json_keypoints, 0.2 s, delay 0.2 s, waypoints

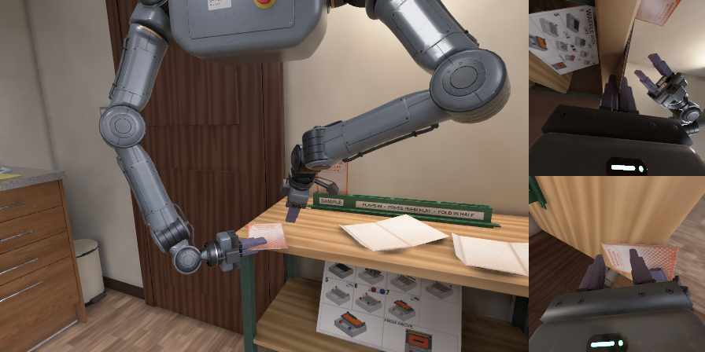R 127 -54 880, 47 31 -83, -83 -17 -53, 44. L 55 18 803, 62 -78 0, 0 0 100, 7. Base. Camera -692 -223 1164, 94 28 -21, 28 -96 -3
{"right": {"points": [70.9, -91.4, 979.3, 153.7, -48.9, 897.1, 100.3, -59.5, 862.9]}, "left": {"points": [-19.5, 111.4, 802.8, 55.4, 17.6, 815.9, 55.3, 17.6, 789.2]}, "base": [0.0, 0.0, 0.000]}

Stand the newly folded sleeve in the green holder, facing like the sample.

{"right": {"points": [88.1, -156.4, 995.0, 158.0, -94.4, 913.1, 99.3, -96.3, 886.9]}, "left": {"points": [-13.1, 116.2, 833.2, 54.9, 17.2, 842.5, 55.8, 18.0, 822.6]}, "base": [0.2, -0.3, 0.000]}
